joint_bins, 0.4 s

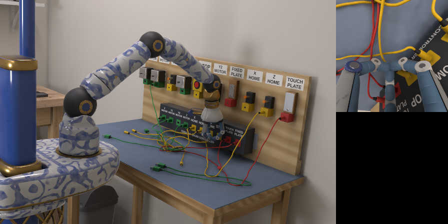R joints 10 46 -1 77 4 48 -16, 649 -95 69, 16 1 -99, 99 6 16, 1, tips 0 -12 132, 7 -1 136, -6 -2 136. Torso joints 577. Base. Camera -689 -1252 582, 66 72 -23, 74 -67 7

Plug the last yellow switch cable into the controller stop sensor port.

131 123 131 136 130 119 123 0 128 131 127 125 126 125 131 126 125 128 128 128 128
